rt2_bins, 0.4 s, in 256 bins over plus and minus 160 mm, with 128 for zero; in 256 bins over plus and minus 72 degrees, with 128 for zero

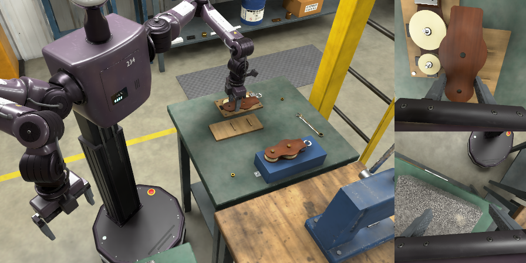R 330 -390 322, 0 0 -100, 0 100 0, 110. L 288 445 87, 0 0 -100, 85 -53 0, 53. Base. Camera 833 -521 1058, -43 55 -72, 79 61 0

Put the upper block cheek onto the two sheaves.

0 128 129 128 128 128 128 0 98 172 124 128 128 129 155 128 128 128
